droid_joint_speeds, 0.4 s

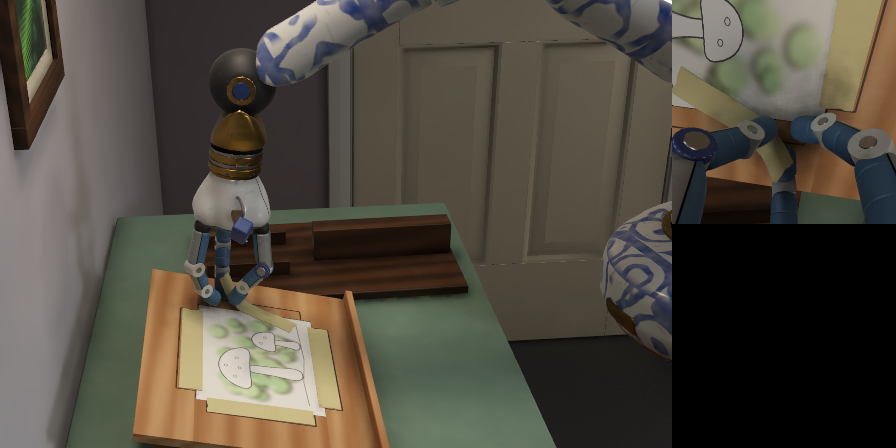R joints 13 52 0 69 4 51 21, 663 -123 879, 14 2 -99, 80 -60 10, 13, tips 0 -14 146, 12 7 146, -13 8 146. Torso joints 526. Camera 864 929 1472, -28 -86 -43, -95 31 -1

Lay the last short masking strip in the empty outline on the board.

[0.03, 0.01, 0.00, -0.02, 0.03, 0.04, 0.03, 0.91, 0.000, -0.003, 0.002, 0.000, 0.000, 0.000, 0.003, -0.002, 0.000, 0.000]
